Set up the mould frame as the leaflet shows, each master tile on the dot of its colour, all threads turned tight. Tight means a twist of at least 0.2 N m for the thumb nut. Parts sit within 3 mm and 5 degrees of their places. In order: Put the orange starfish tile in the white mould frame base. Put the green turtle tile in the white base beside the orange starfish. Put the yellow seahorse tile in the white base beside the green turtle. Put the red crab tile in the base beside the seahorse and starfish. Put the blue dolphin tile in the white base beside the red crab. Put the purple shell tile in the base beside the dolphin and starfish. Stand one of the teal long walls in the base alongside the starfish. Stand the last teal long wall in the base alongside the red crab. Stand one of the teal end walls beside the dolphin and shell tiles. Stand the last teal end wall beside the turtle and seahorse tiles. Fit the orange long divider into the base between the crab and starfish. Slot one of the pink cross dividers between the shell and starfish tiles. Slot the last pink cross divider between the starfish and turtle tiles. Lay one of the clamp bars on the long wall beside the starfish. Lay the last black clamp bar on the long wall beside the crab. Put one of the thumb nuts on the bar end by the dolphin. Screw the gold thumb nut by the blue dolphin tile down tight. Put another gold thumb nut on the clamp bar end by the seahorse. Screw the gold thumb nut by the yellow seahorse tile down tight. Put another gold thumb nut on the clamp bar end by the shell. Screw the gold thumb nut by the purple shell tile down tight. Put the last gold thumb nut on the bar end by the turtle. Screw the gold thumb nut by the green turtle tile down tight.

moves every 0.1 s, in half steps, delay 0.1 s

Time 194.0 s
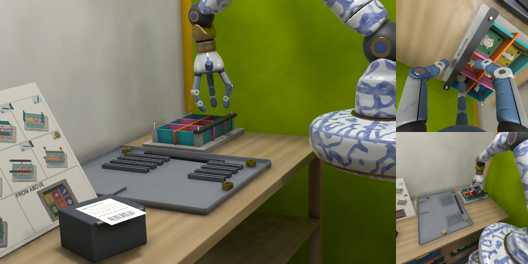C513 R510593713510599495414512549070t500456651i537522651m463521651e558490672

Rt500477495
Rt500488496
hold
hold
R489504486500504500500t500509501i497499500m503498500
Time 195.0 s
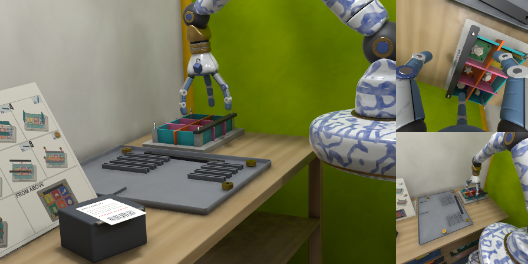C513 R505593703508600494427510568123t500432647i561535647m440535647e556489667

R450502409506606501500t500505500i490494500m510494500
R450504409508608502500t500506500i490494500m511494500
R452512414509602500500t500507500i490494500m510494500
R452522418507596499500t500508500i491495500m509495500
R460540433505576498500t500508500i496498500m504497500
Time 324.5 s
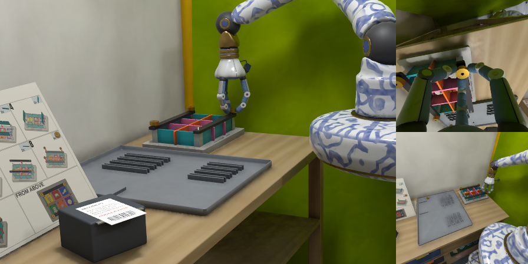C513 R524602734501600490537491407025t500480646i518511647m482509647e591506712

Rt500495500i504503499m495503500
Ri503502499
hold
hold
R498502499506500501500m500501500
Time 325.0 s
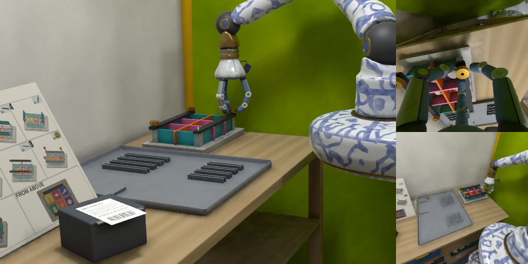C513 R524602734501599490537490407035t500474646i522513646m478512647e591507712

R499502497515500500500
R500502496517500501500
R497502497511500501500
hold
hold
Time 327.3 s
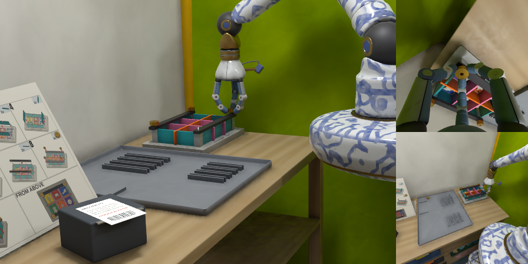C513 R524602734500600500460500408021t500481646i517509646m485509646e587499706

R497504497498610499500
R497504497498610499500
R497504497500610500500e488488483
R498504495501610498500
R496504494498608499500
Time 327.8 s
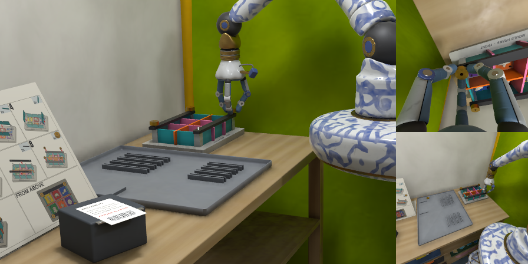C513 R524602734500600500401500484021t500481646i516509646m484508646e581495700

R496504494498610499500
R496504494500610500500
R496504494501610498500
R496504494498610499500
R496506494498610499500
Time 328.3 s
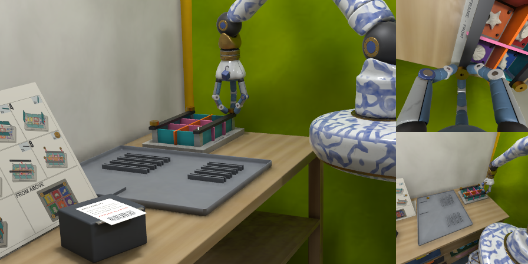C513 R524602734500600500432500574021t500482646i516510646m483509647e575492693

R494506493498610499500
R494506493501610498500e485496484
R494506493501610498500
R494506493498610499500
R494506493498608499500
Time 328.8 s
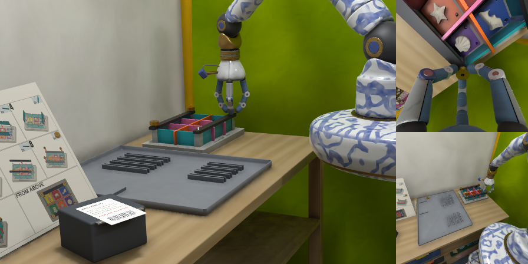C513 R524602734500600500525500597021t500483646i516511646m484510647e569491688

R494506493499610497500
R494506493501612498500
R494506493501610498500
R496506494499610497500
R496508494499608497500
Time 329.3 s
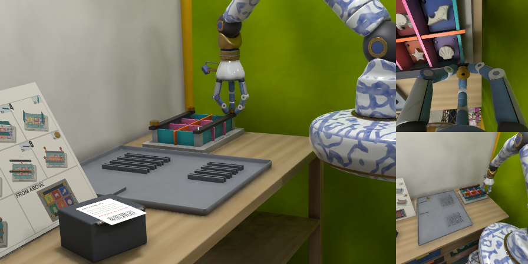C513 R524602734500600500595500532021t500483646i518510646m485511646e563491682

R494508493499610497500
R494506493501602498500
R496506494500566500500i488496495m507491495
R496508494498526499500
hold
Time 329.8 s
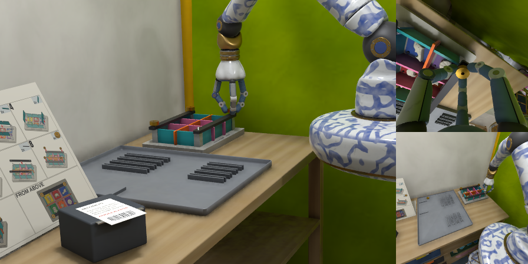C513 R524602735500600500590501456021t500481646i519509646m486509646e558493676

Ri487497495
Rt500505498i490498497m505494497
Rt500502499i497499499m502498499
Rt500499500i501500500m500501500
Rt500499500i501500500m499501500
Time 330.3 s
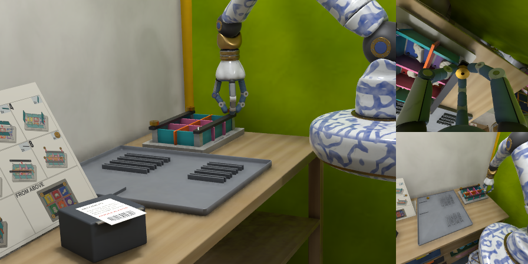C513 R524602735500600500589500455022t500481646i519510646m486509646e557493677

R496506494t500498500i501501500m498501500
Rt500498500i501501500m497501500
Rt500494500i503503499m493503500
Ri503504499m493503500
Ri503504499
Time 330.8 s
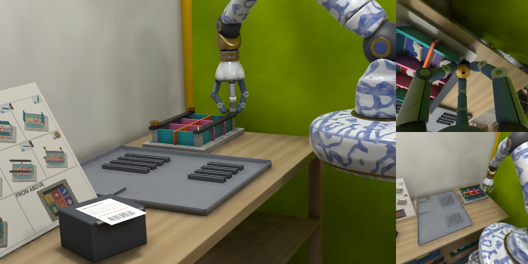C513 R524602734500600499590500456032t500476646i524512646m481512646e557493676

Ri501501500
R498500499t500499500i498499500
R498490499m499500500
R498478499
R497472501
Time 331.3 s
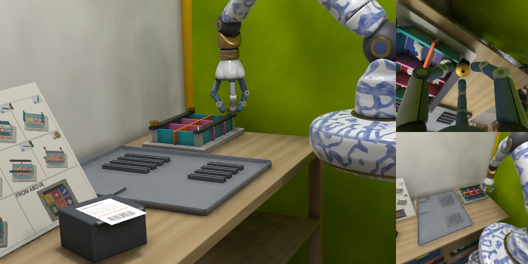C513 R524601734500600499590499456037t500473646i524514646m477513646e558493676

R497472501
R498482499
R496490498
hold
hold
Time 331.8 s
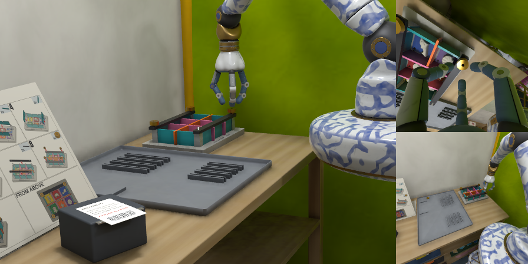C513 R524595734500600499590500456037t500473646i523513646m477513646e559490675

hold
R498502499
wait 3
R498518504t500501500i499500500m501499500e507502514
R501530507t500505498i495497498m506497498
R501536507t500501500i500500501m501500500
R499532502t500504499i496498499m504498499
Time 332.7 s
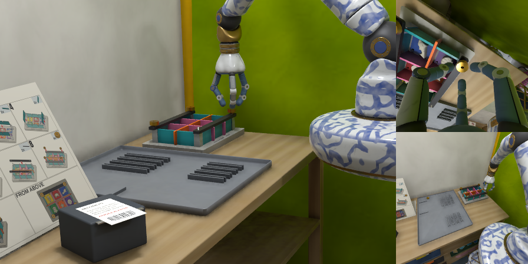C513 R524597735500600499590499456034t500474646i522513645m478512646e559491676

R498524499t500498501i502501501m497501501
R498516499
Ri502501501
hold
R496504498
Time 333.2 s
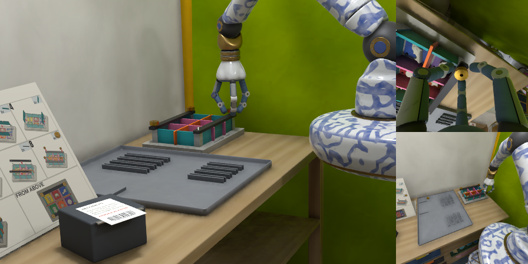C513 R525602735500600499590499456035t500474646i522513646m478512646e558493678

hold
hold
hold
R497502501502456501500
R497502501501412503500
R497502501499392502500
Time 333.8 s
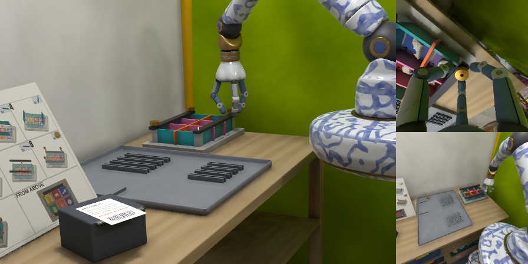C513 R524602735500600500597500475035t500474646i522513646m477512646e558493678

R498500499500392500500
R498500499500390500500
R498502499499390502500
R497502501499390502500e536496532
R497502501499390502500
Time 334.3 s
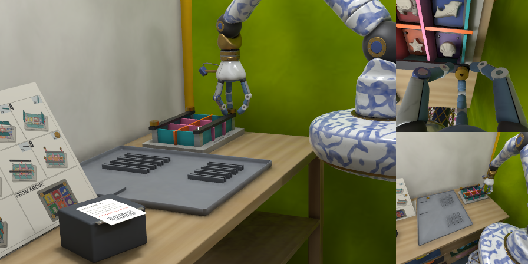C513 R524602735500600499574500567035t500474646i522513646m477512646e564492683

R497502501499392502500
R498504499499392502500
R498502499500390500500
R498502499500390500500
R497502501499390502500
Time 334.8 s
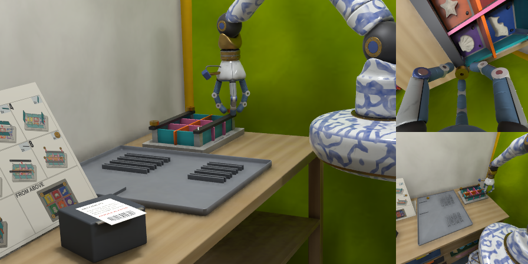C513 R525602735500600500485500599035t500474646i522513646m477512646e571492690

R497502501499390502500
R497502501500390500500e533506528
R498502499500392500500
R497502501499392502500
R498504499500390500500
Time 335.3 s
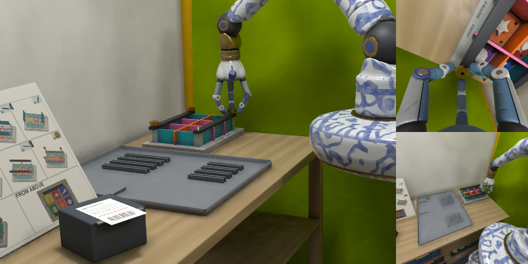C513 R525602735500600500409500542035t500474646i522513646m477512646e577493696

R498504499500390500500
R497502501500390500500
R497502501500390500500
R498502499500392500500e533516528
R496502498500392500500
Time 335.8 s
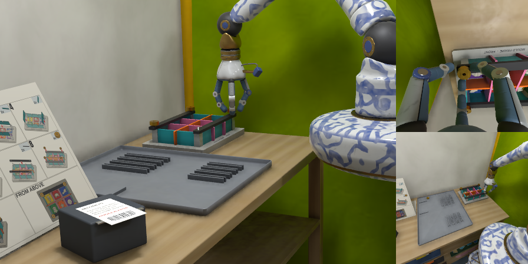C513 R525602735500600500416500446035t500474646i522513646m477512646e582496701

R497502501500390500500
R496504500500390500500
R498504499500390500500
R500502500500390500500
R498502499500396500500
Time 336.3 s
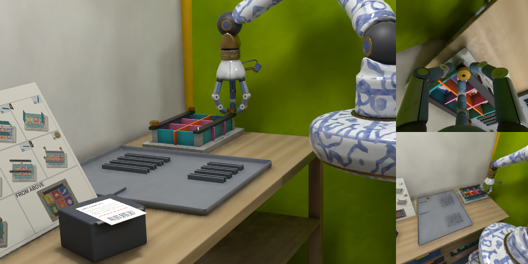C513 R524602735500600500499500400035t500474646i522513646m477512646e588500707

R497502501500434500500e525516518
hold
R498504499
hold
hold
hold
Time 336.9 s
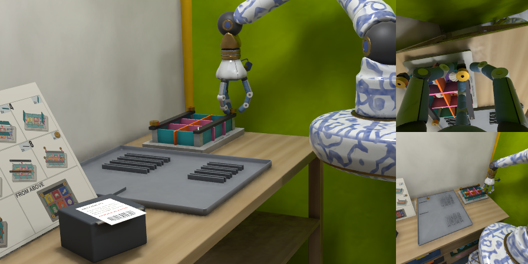C513 R525602735500600500537500407036t500474646i522513646m477513646e591503710

Rt500504500i496498500m504498500
hold
Rt500505500i496498500m501500500
Rt500504500i496498500m499501500
Rt500504500i496498500
Rt500504500i496498500
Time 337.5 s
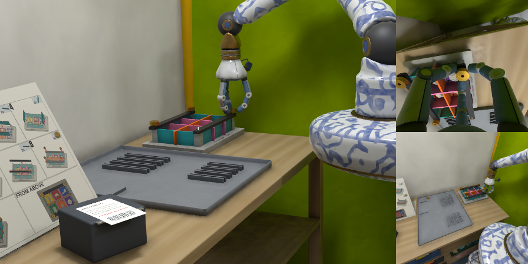C513 R525602735500600500537500407028t500479646i518511646m478512647e591503710

Rt500504500i496497500
Rt500504500i496497500
Rt500504500i500500499
Rt500501499i497498498m503499499
Rt500504497i493496496m507496497
Rt500505497i491495496m509495497
R496502498500522500500
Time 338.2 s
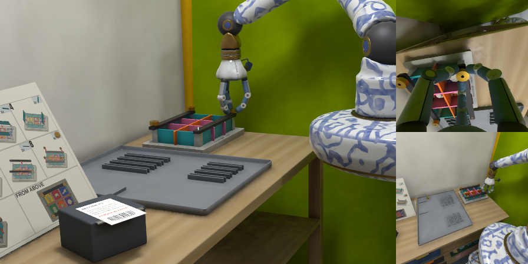C513 R525602735500600500537500407022t500485646i515508646m478512646e591503710

R496502498500564500500
R496502498500598500500m507496497
R496504498500610500500t500505498i490497496m506495497
R494502499500610500500t500506498i488497495m507494497
R494502499500610500500t500507497i486496494m507493496
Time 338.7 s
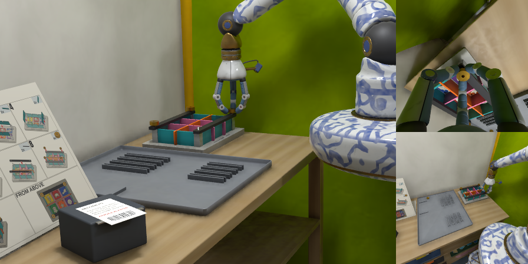C513 R525602735500600500478500402021t500485646i516507647m480513646e588499707

R493504501500610500500i486497494
R493504501500612500500i485497494m506493497
R493504501501612498500e485488484
R492504503501610498500i484498493
R492504503500610500500
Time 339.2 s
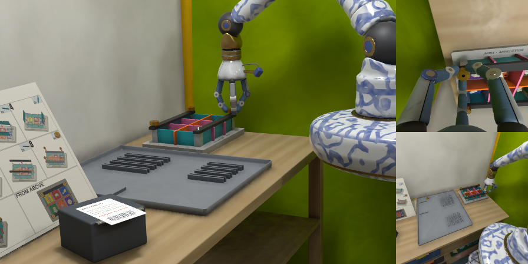C513 R525602734500600499406500465020t500485646i517506647m481512645e582495701

R493504506502612501500
R494504504501610498500
R497504503501610498500
R498506504501610498500
R500506504501612498500
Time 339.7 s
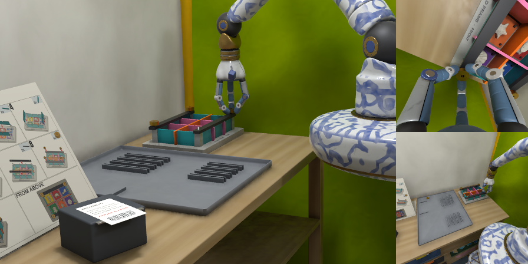C513 R524602734500600499419501558020t500485646i516507646m480511646e576493695

R500506504501612498500
R501506503501612498500
R503506503501610498500e489498486
R505506503501612498500t501508496i484499494
R506506501499612497500
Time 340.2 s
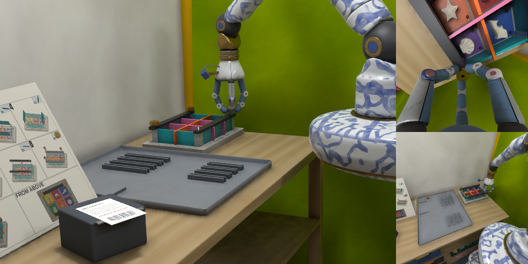C513 R523602735500600500505500600020t500485646i516507646m480511646e570492689

R506508501499610497500
R507508499500612496500
R508508497500610496500t501508496m505495497
R506508496499612497500
R504508495499610497500
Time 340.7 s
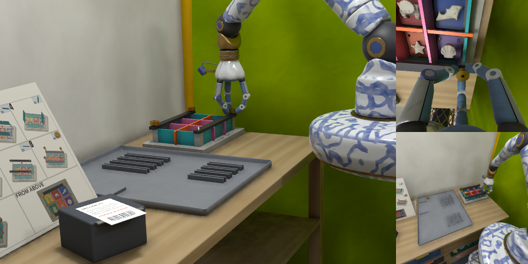C513 R524602736500600500586500551020t500485646i515507647m480510646e564492683

R503508495497610497500t501508497m508496498
R502508492497610497500
R500508491499586497500e489504491
R498508490499546497500
R498508490
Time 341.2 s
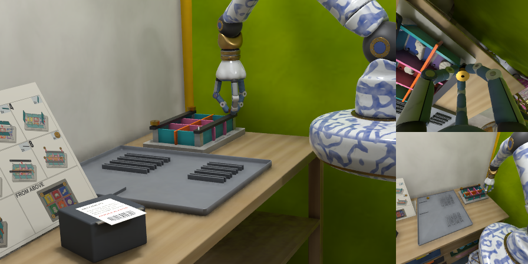C513 R525602736499600500592501461020t500485646i515507647m480510646e558493678

hold
Rt501508496i485497493
Rt501504498i492499497m504498498
Rt500501500i499500500m500500501
Rt500499500i500501500m499500500
Rt500499500i500501500m498501500
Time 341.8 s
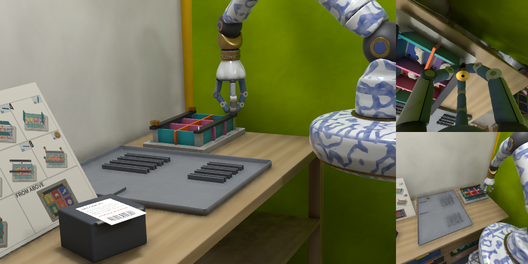C513 R525602736500600500589500455022t500484646i517507647m480510646e558493678

Rt500498500i500502500m497501500
Rt500498499i500502499m497502500
Rt500492499i504506499m495504500
Rt500492500i503506499
Ri503506499
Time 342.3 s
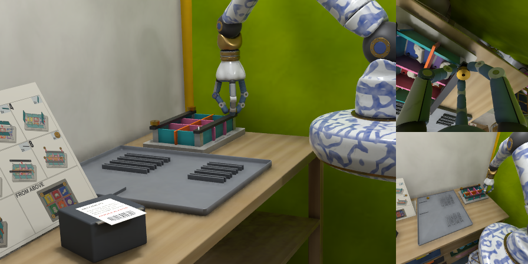C513 R524602735500600500589500455030t500480646i521509647m477512646e558493678

Rt500498501i501502500m497503501
Ri500499500m497503501
R500502500
R500500500500476500500i499499500
R500500500502434501500m501499500
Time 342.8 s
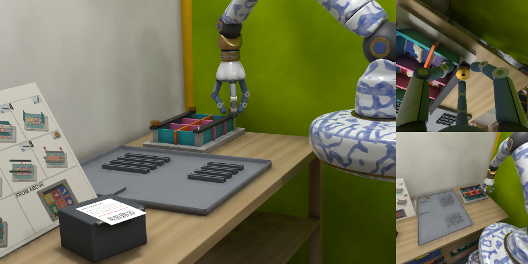C513 R525602735500600499590500455040t500474647i523513646m473516647e558493678

R497502501501402503500m503498500
R497502501499392502500m505497500
R497500501500390500500
R498502499500390500500
R498502499499390502500
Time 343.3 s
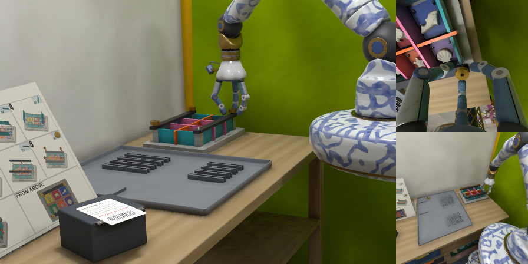C513 R525602735500600500594500533037t500474647i523513646m477514647e563492682

R497502501499390502500
R497502501499392502500e534496531
R497504501499390502500
R497504501499390502500
R498504499500390500500
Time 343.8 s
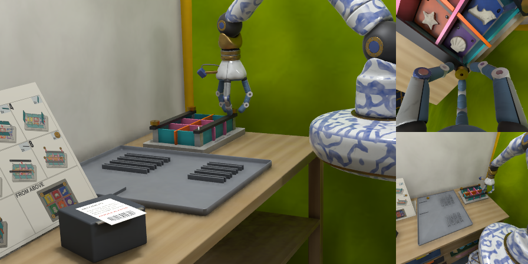C513 R525602735500600499524501597036t500474647i523513646m478513647e569491688

R496502498500390500500
R498502499500390500500
R497502501499392502500
R498502499499390502500e535506529
R497502501500390500500
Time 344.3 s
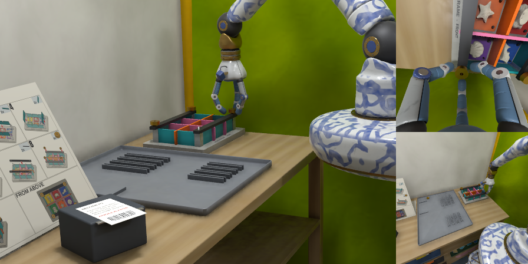C513 R525602735500600500432501574036t500474647i523513646m478513647e575492693

R497502501500390500500
R496504500500390500500
R498504499500390500500
R498502499500390500500e536514527
R498502499500392500500
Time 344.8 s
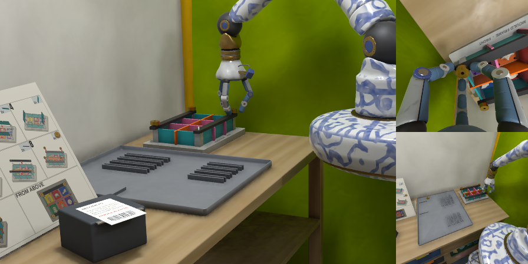C513 R525602735500600500401500483036t500474647i523513646m478513647e581495699

R497502501500390500500
R497504501500390500500
R497504501500390500500
R497504501500390500500
R498502499500390500500
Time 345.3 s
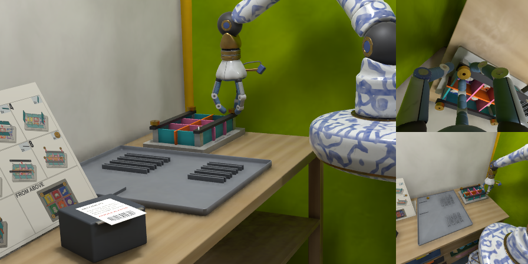C513 R525602735500600500459500409036t500474647i523513646m478513647e587499705

R498502499500390500500e532522526
R498504499500414500500
R497504501500456500500
hold
hold
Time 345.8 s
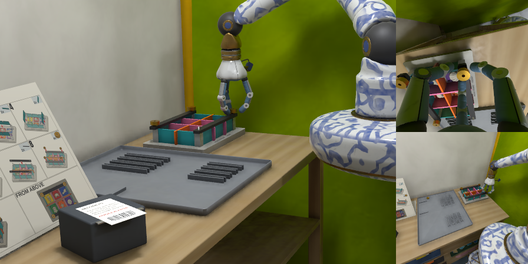C513 R525603735500600500537500407036t500474647i523513646m478513647e591503710

hold
Rt500506500i496498501m505497500
hold
Rt500506500i496497500
Rt500506499i495497499m500500499
Rt500506499i495497499
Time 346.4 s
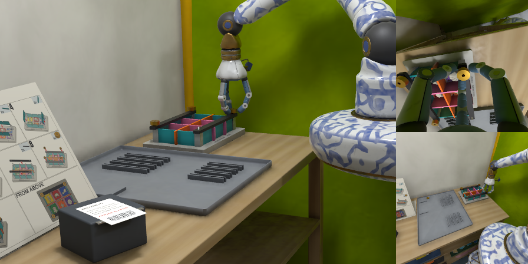C513 R525603735500600500537500407028t500480647i519511647m480512647e591503710

Rt500505500i495497500
Rt500504500i500500499
R496502498t500501499i496498498m504497499
Rt500504497i492495496m509495497
Rt500506497i489493495m511494496
R496502498500524500500t500505498i492495496m508496497
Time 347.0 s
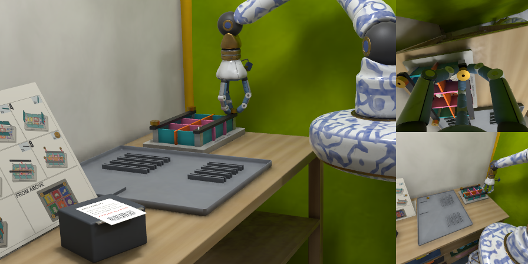C513 R525603735500600500537500407022t500485646i517510647m480511646e591503710

R496502498500566500500m507496497
R496502498500596500500
R496504498500608500500t500505497i490497496m506495497
R496502498500610500500t500506497i488497495m507494497
R495502497500610500500t500507496i486497494m507494496
